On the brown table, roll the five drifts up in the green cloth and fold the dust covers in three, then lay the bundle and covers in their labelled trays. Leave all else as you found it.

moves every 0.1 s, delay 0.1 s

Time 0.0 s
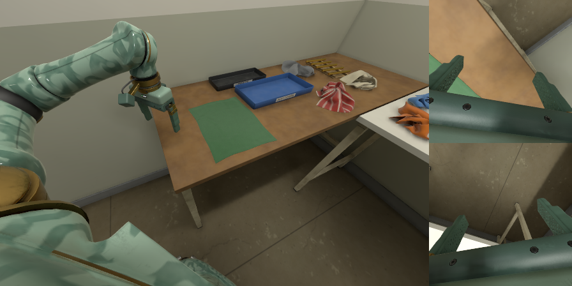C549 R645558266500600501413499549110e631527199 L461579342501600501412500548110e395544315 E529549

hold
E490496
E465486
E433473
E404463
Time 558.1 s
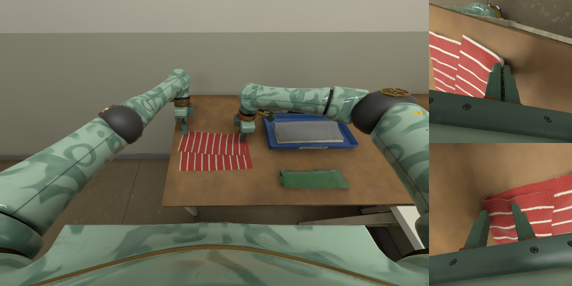C558 R533630343500600499500499400036e590554305 L471633349500590456500544590002e448566306 E500558

R500506500
R500504500
R500502500500500501497
R500501500500500501496
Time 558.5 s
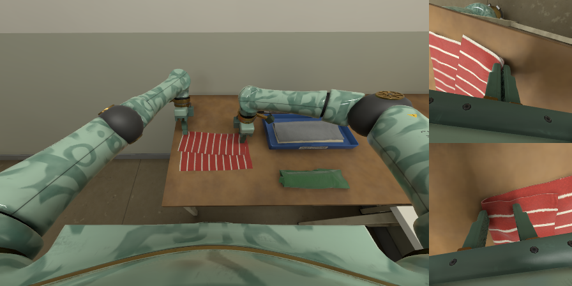C558 R532633343500600499500499400039e589556304 L471633349500590456500544590002e448566306 E500558

hold
R500500499500500499503
hold
R500499500
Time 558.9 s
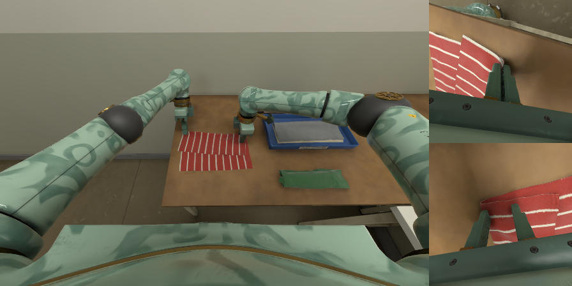C558 R532633343500600499500499400038e589556304 L471633349500590456500544590002e448566306 E500558

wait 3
R500500499
R500501499
R500503499
R500503500
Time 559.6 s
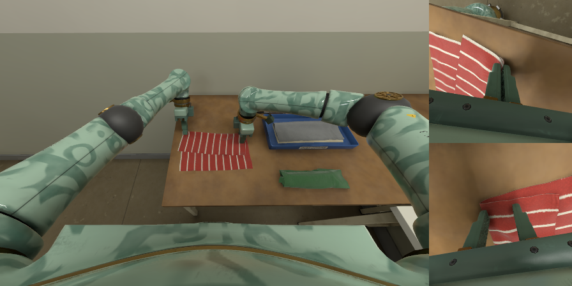C558 R532633343500600499500499400038e589556304 L471633349500590456500544590002e448566306 E500558

R500502500
R500502499
R500503499
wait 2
R500503500500500501495
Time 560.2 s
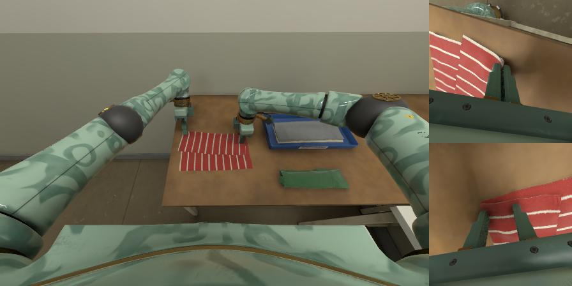C558 R532634343500600499500499400038e588557305 L471633349500590456500544590002e448566306 E500558

R500502501
R501503502500500500494
R500503503
R500502503500500500494
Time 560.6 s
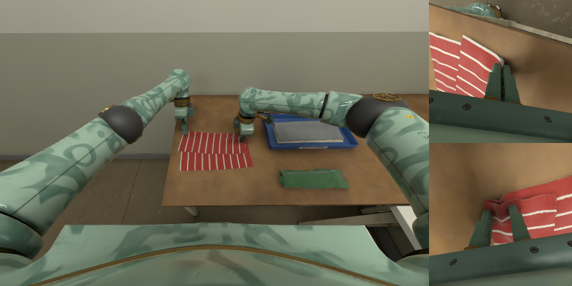C558 R532634344500600500500500400027e588557304 L471633349500590456500544590002e448566306 E500558

R500503503
R501503502
hold
hold
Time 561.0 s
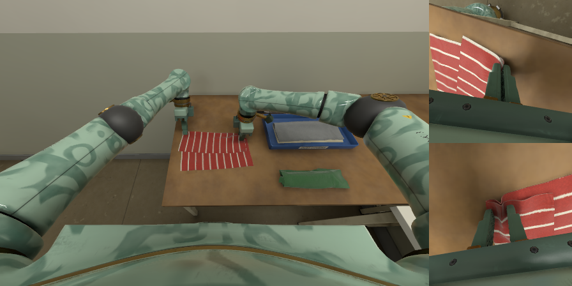C558 R532634345500600500500500400021e588557305 L471633349500590456500544590002e448566306 E500558

R500503500500500500506
R500502499
R500502497500500500509
R500503496
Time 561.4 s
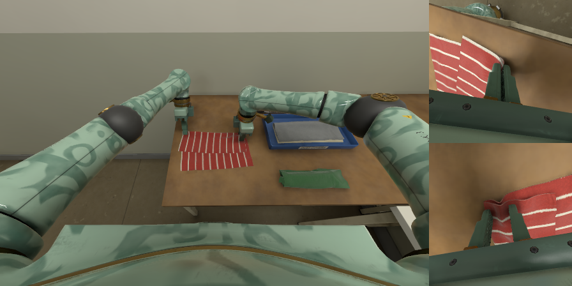C558 R532634345500600500500500400034e588557305 L471633349500590456500544590002e448566306 E500558

R500503495500500500506
R500502494
R501503495
R501503496
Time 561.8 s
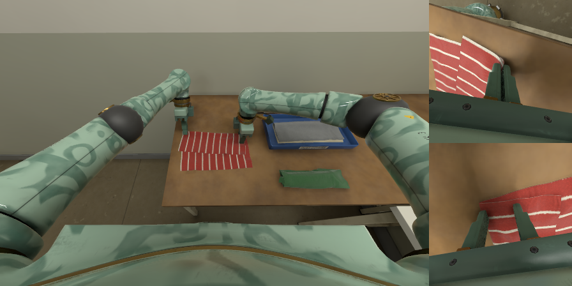C558 R532634343500600500500500400040e589557304 L471633349500590456500544590002e448566306 E500558

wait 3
R500500499
hold
R500497499
R500493498500500500506
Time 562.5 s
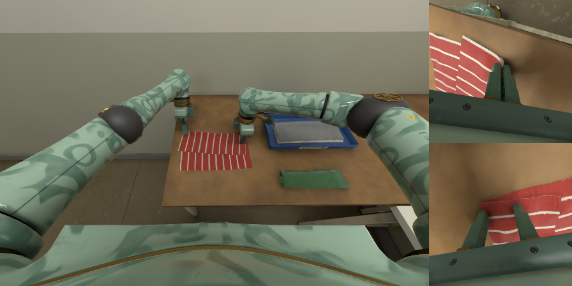C558 R532634343500600500500500400040e589557304 L471633349500590456500544590002e448566306 E500558

R500491493
R500492487500500500509
R499494481
R499496477500500500507
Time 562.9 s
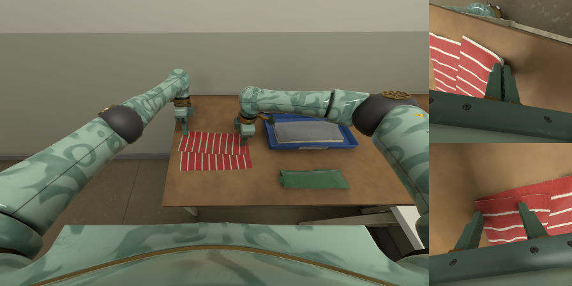C558 R532631340500600500500500400055e591555304 L471633349500590456500544590002e448566306 E500558

R500498476
R500500479500500499503
R499503485
R500504491
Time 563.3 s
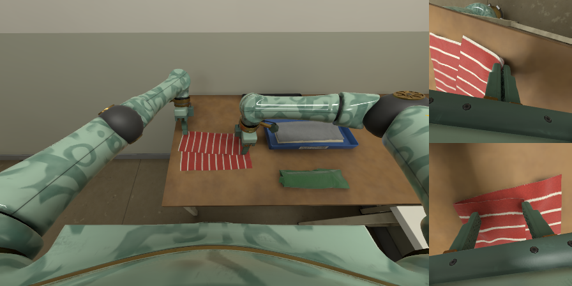C558 R532630330500600500500500400065e595554302 L471633349500590456500544590002e448566306 E500558

R500503495
R500501497
R500500498
R500500499
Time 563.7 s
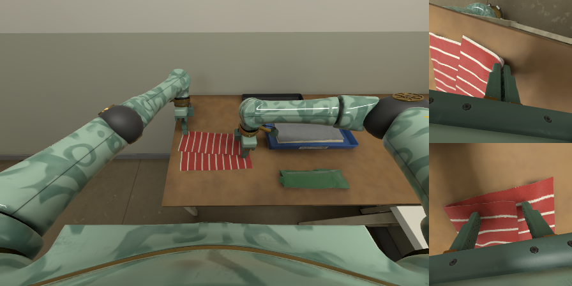C558 R532632328501600500500500400065e596555302 L471633349500590456500544590002e448566306 E500558

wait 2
R500500500
R500501499
R500503499
R500504500
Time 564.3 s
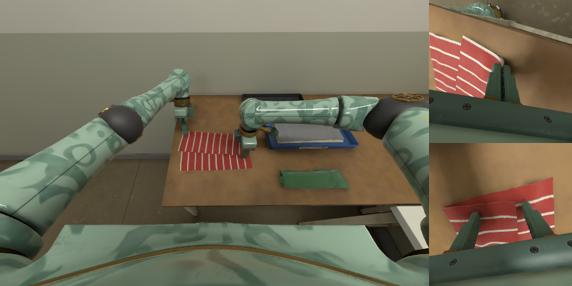C558 R532632327501600500500500400065e596555302 L471633349500590456500544590002e448566306 E500558

R500503500
R500502499
hold
hold
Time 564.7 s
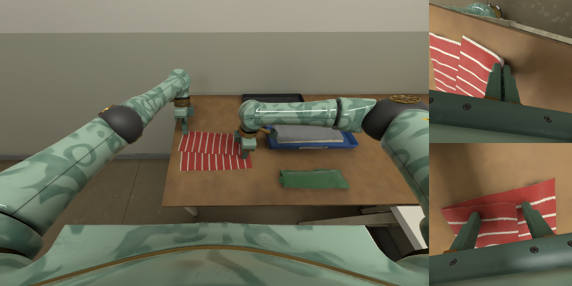C558 R532634327501600500500500400065e595556302 L471633349500590456500544590002e448566306 E500558

hold
R500500500
R500502500
R500503499
R500503499
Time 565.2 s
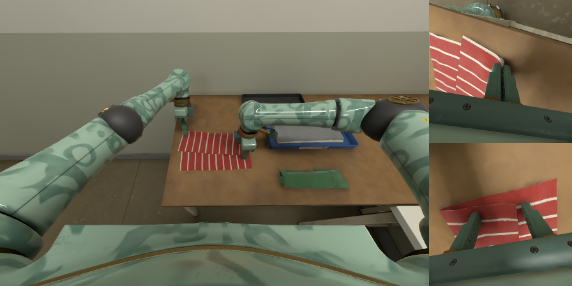C558 R532634327501600500500500400065e595557302 L471633349500590456500544590002e448566306 E500558

hold
R500503499
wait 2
R500503500499500500507
R500503501
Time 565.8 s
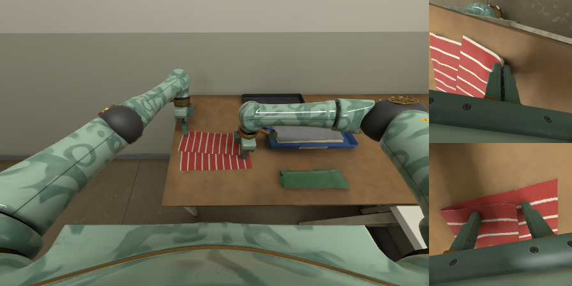C558 R532634328501600501500501400065e595557302 L471633349500590456500544590002e448566306 E500558

R500503503499500500507
R500503503
R501503503499500500506
R501503503
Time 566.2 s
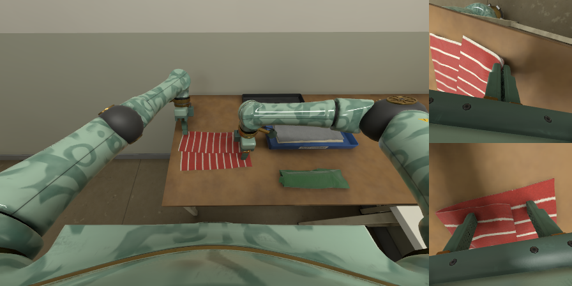C558 R532634329501600501500501400078e595557302 L471633349500590456500544590002e448566306 E500558

R500503503499500500507
R500503503
R501503504499500500507
R501503504
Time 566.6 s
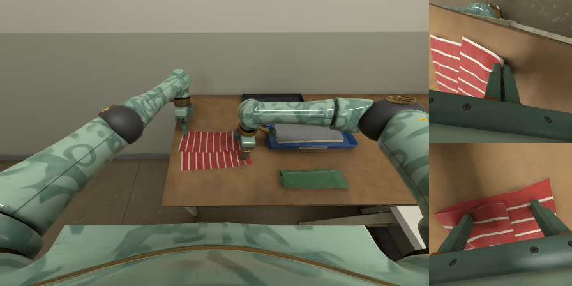C558 R532634330500600501500501400090e594557302 L471633349500590456500544590002e448566306 E500558

R500503503499500500506
R500503503
R501503502
R501503501
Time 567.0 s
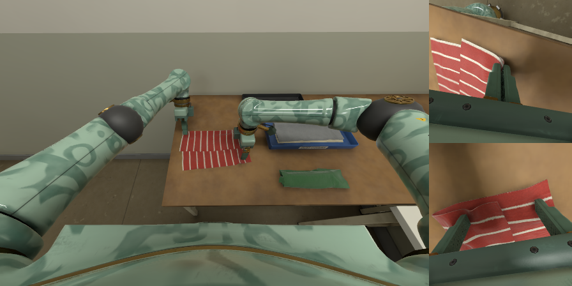C558 R532634332500600501500501400103e594557303 L471633349500590456500544590002e448566306 E500558

hold
hold
R500500500500500500500
R501500500
R501499500499500500500
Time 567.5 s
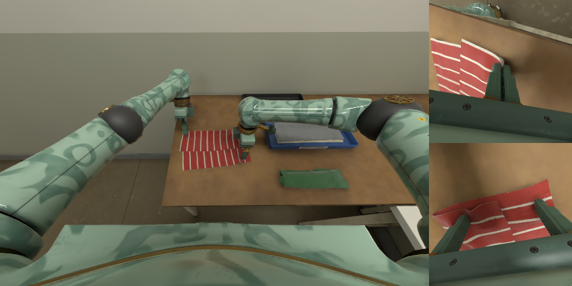C558 R532634332500600501500501400103e594557302 L471633349500590456500544590002e448566306 E500558

R501496499499500500490
R500496500500500500490
R500497501501500500490
R500500501501500500473
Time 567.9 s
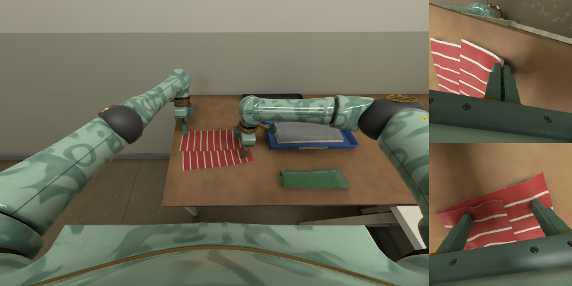C558 R532633332500600500500500400093e594556302 L471633349500590456500544590002e448566306 E500558

R500504500
R500504499
R500502499
hold
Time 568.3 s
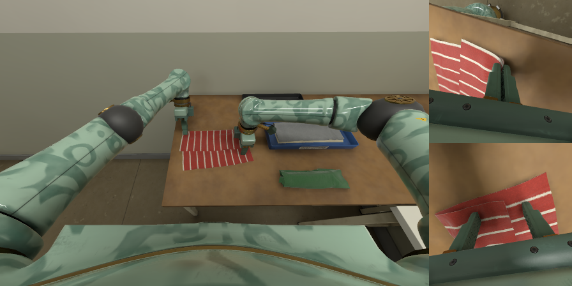C558 R532634333500600501500501400066e594557302 L471633349500590456500544590002e448566306 E500558

hold
R500501500
R500502500
R500502499
hold
R500503499
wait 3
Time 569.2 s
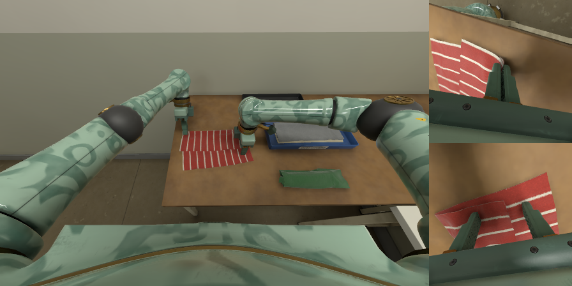C558 R532634333500600501500501400066e594557302 L471633349500590456500544590002e448566306 E500558

R500503499500500500506
R500503497
R500503496500500500512
R500503495
R501503495500500500518
R501504495
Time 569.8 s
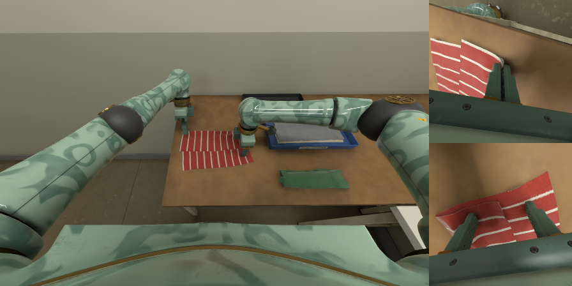C558 R532634332500600502500502400077e594557302 L471633349500590456500544590002e448566306 E500558

R500504495500500500506
R500504494
R500503494500500500506
R501504495
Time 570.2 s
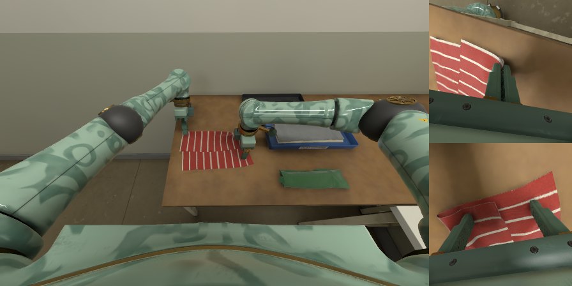C558 R532634330500600501500501400089e595557302 L471633349500590456500544590002e448566306 E500558

R501504495500499500507
R501503494
hold
hold
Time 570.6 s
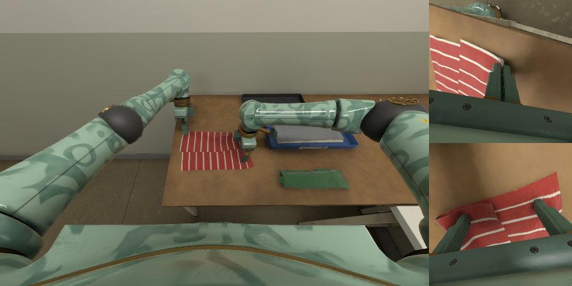C558 R532634329500600501501501400101e596557301 L471633349500590456500544590002e448566306 E500558

R500503498
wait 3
R500501499
hold
R500499499
R500496499500500500496
R500492501
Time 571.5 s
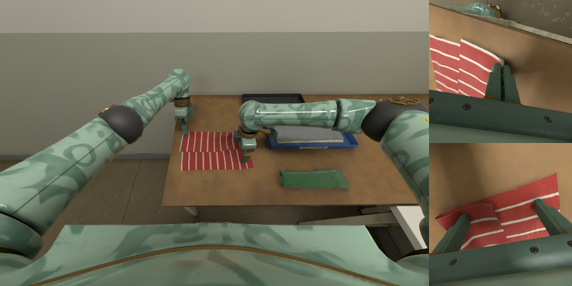C558 R532634328500600501501501400101e596557301 L471633349500590456500544590002e448566306 E500558

R500489504500501500490
R500486508
R500484512499500500488
R500485514
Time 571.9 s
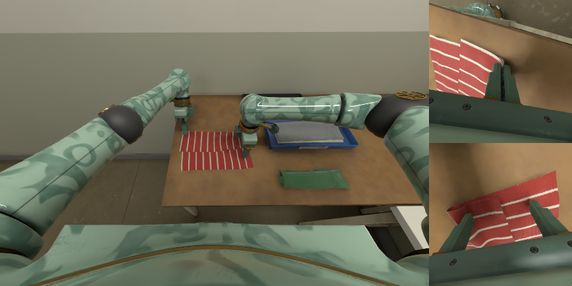C558 R532629331500600501500501400075e596554302 L471633349500590456500544590002e448566306 E500558

R500487515499500499491
R500492517
R500497519500500500492
R500500520
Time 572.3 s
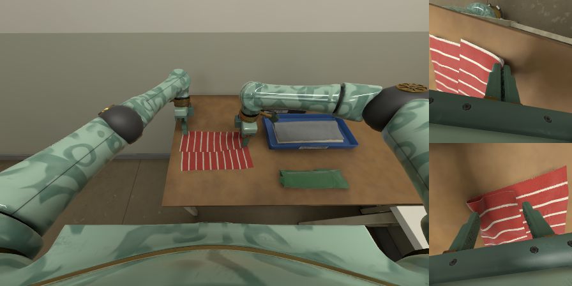C558 R532624338501600500500500400058e593551304 L471633349500590456500544590002e448566306 E500558

R500501520501500500493
R500501518
R499500514
R500500510
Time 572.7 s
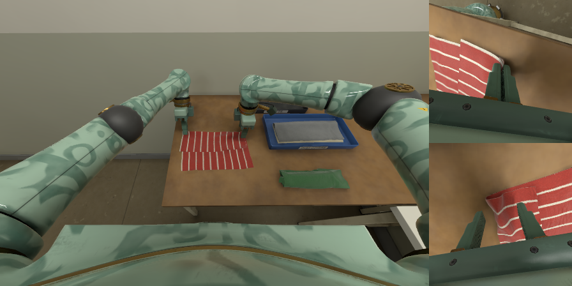C558 R532625347500600500500500400051e589552305 L471633349500590456500544590002e448566306 E500558

R500500506
R500500502
R500500500500500500500
hold
hold
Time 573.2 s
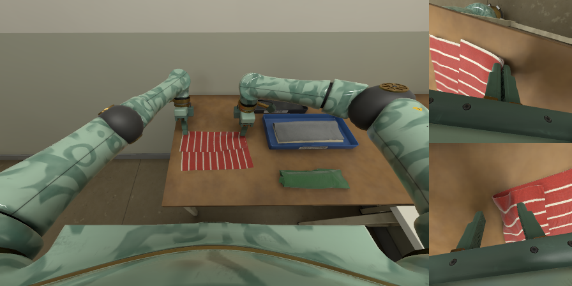C558 R532625349500600500500500400051e587552306 L471633349500590456500544590002e448566306 E500558

R500500499500500500497
R500501498
R500503496500500500496
R499506495500500500495
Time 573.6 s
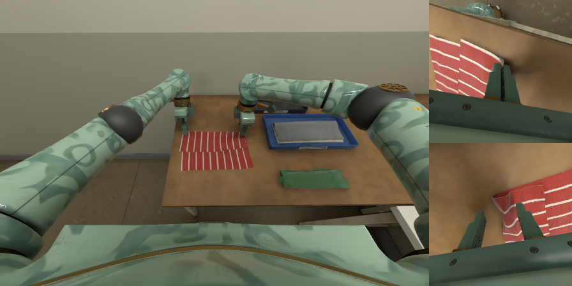C558 R532625349500600500500500400048e587553306 L471633349500590456500544590002e448566306 E500558

R499508496
R500509498
R500509499
R500508499
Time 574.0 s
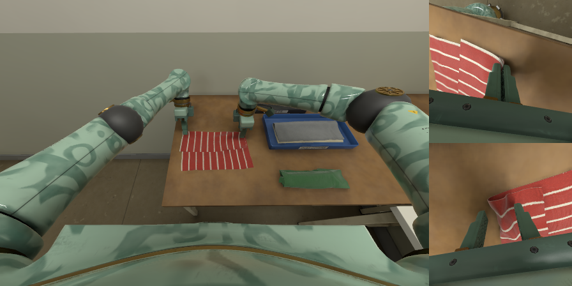C558 R532629348500600500500500400043e587555305 L471633349500590456500544590002e448566306 E500558

R500505500
R500503500
hold
hold
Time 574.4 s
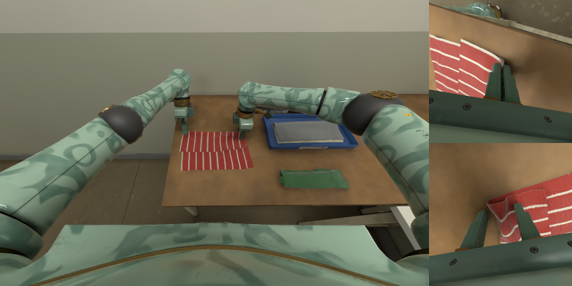C558 R532632348500600500500500400043e586556305 L471633349500590456500544590002e448566306 E500558

R500499499500500500490
hold
R501500500
hold
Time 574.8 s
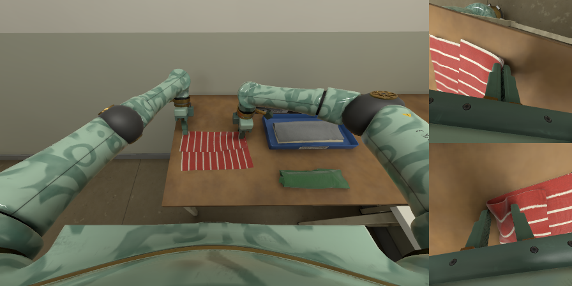C558 R532632347500600500500500400033e586556305 L471633349500590456500544590002e448566306 E500558

hold
R499499500500500500492
hold
hold
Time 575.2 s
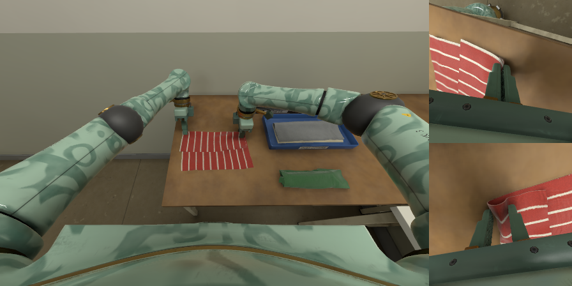C558 R532632348500600500500500400025e586556305 L471633349500590456500544590002e448566306 E500558

R500500499500500500491
R500500500
R500500500500500500493
hold
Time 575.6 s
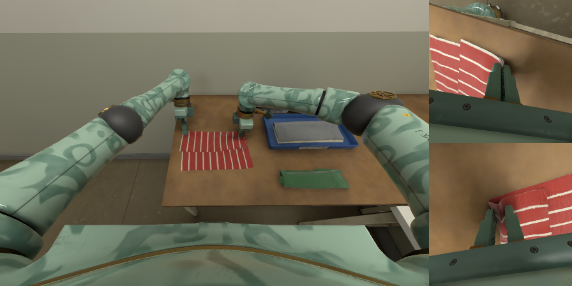C558 R532632348500600500500500400016e586557305 L471633349500590456500544590002e448566306 E500558

R500500500500500500495
hold
hold
R500499500
R500498501
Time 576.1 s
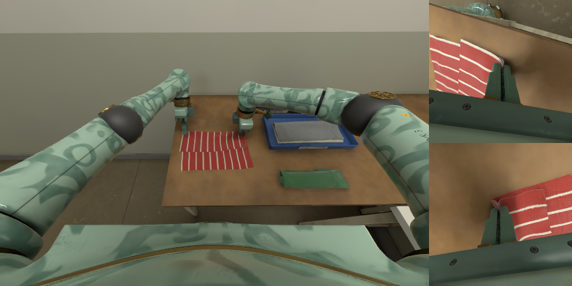C558 R532632348500600500500500400002e586557305 L471633349500590456500544590002e448566306 E500558

R500498501500500500490
hold
hold
R500498500 L500498500501500500500
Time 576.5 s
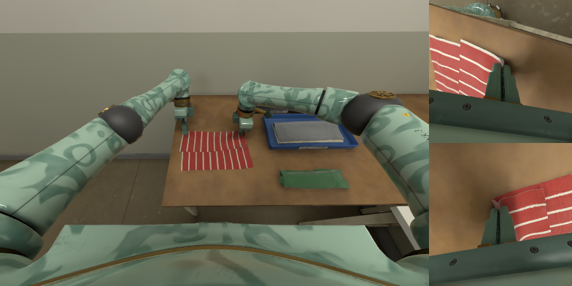C558 R532632348500600499500499400002e586556305 L471633349500590456500544590002e448566306 E500558

R500497501 L500497500504500500500
R500495501 L500495500507500500500
R500492501 L499493500510500500500
R501490502499500501500 L499490501513500500500
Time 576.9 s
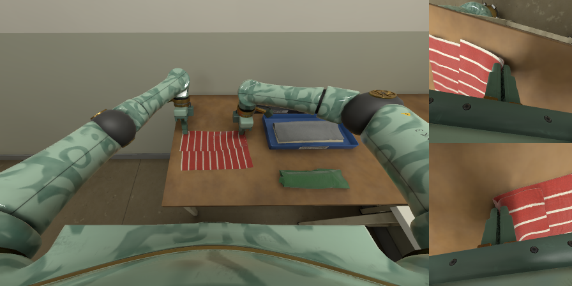C558 R532631349500600499500499400002e586556305 L471632349500593462500538593002e441569304 E500558

R501489502 L500489501514500500500
R501488501499500500500 L501488501515500500500
R501487501 L500487501516500500500
R500486501502500500500 L500485500515500500500
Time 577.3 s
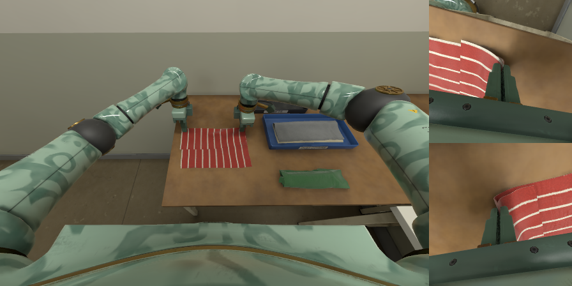C558 R532626350500600498500498400002e586553306 L471627350500599483499517599002e427573301 E500558

R500485500506500500500 L500484499514500500500
R501484499509500500500 L500483498513500500500
R501483498511500500500 L500483498512501500500
R500485498511500500500 L500485498511501500500
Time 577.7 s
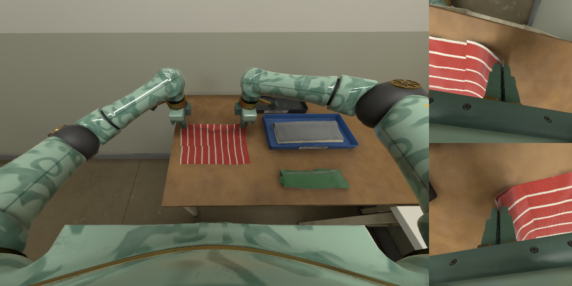C558 R533620350500600506500506400002e590550305 L471620350500600506499494600002e417573297 E500558

R500487499509500500500 L500487498509500500500
R500490499506500500500 L500491499506500500500
R500495499503500500500 L500495499503500500500
R500498499 L500497499
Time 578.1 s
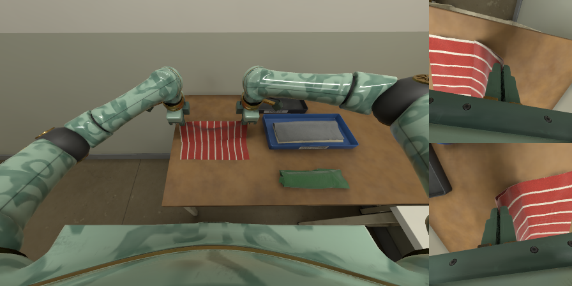C558 R533614349500598520500520402002e595547304 L470614349500598519500481598002e413573296 E500558

R500499499501500500500 L500499500501500500500
hold
hold
hold
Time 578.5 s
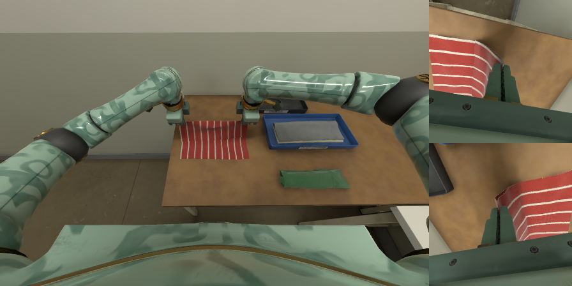C558 R533613349500598521500521402002e595547304 L471614349500598521500479598002e412573295 E500558

hold
R500499499502500500500 L500499498502500500500
R500499497504500500500 L500499497503500500500
R500500494506500500500 L500500494506500500500
R500500493509499500500 L500500492509500501500
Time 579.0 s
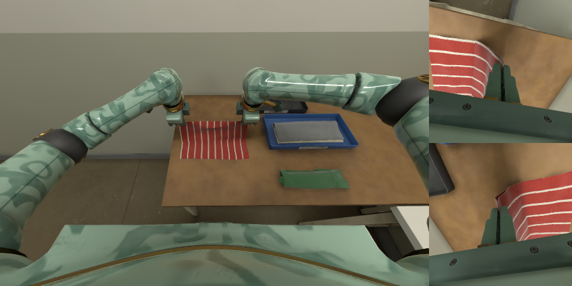C558 R533613349500597524500524403002e596547304 L471614349500597523500477597002e412574295 E500558

R501501491512499500500 L500500490512500501500
R501501489513500500500 L500500489513500500500
R500501486510500500500 L500502487510500500500
R500503485507500500500e504502497 L500504485507500500500
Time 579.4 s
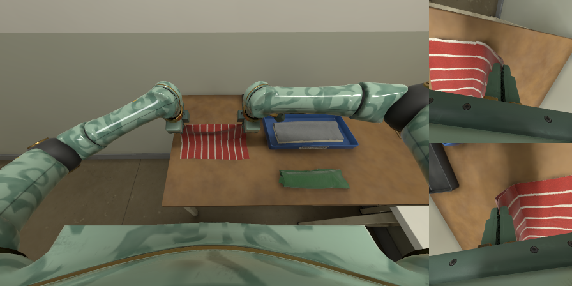C558 R533614345499592540500540408002e600548301 L471614345500592539500461592002e407577290 E500558

R499504485506500500500 L500504485506500500500
R499504485506500500500 L500504485506500500500
R500506486506500500500 L500506485506500500500
R500508487506500500500 L501507487506500500500
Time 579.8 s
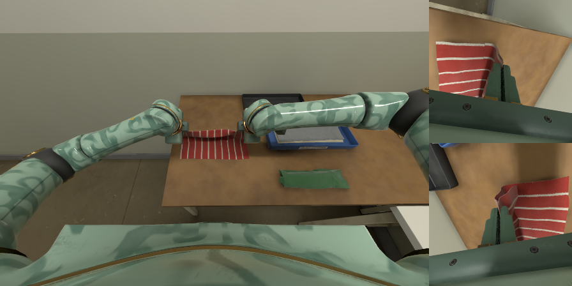C558 R533616338499587549500549413002e602550300 L471616338500587548500452587002e404580285 E500558

R500508487506500500500 L501509487506500500500
R501508487506500500500 L500509487506500501500
R500509487506500500500 L499508488506501501500
R500509488506500500500 L500509488505500500500
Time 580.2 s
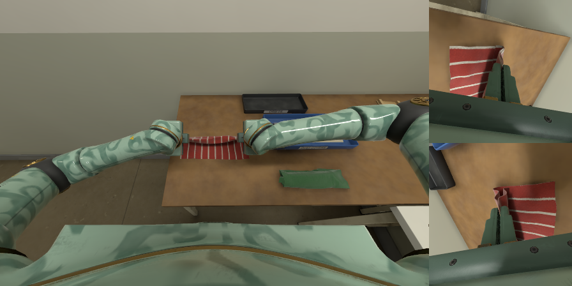C558 R533619333499583556500556417002e603555298 L471620332499583556500444583002e402584280 E500558

R500510489505500499500 L500510489505500500500
R500509490505499500500 L500509490505500500500
R500509491506499500500 L500510490505500500500
R500510491506500500500 L500510491505500500500
